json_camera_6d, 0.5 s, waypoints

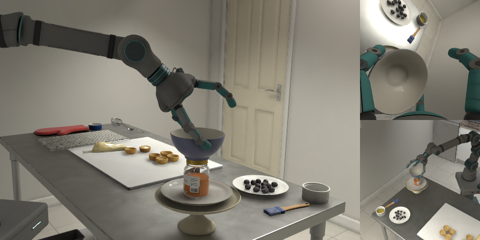R 81 12 1035, 70 66 27, 51 -20 -83, 163, tips 0 -97 178, 71 41 179, -82 48 178. Camera 507, 1 -98 -19
{"arm": {"position": [0.081, 0.012, 1.035], "rotation": [0.499, -0.723, 0.479, 0.513, -0.199, -0.835], "gripper": 0.163, "thumb": [0.000, -0.097, 0.178], "index": [0.071, 0.041, 0.179], "middle": [-0.082, 0.048, 0.178]}}

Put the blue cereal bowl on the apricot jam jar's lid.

{"arm": {"position": [0.081, 0.012, 1.035], "rotation": [0.499, -0.722, 0.479, 0.513, -0.200, -0.835], "gripper": 0.184, "thumb": [0.000, -0.109, 0.177], "index": [0.092, 0.053, 0.178], "middle": [-0.094, 0.054, 0.178]}}
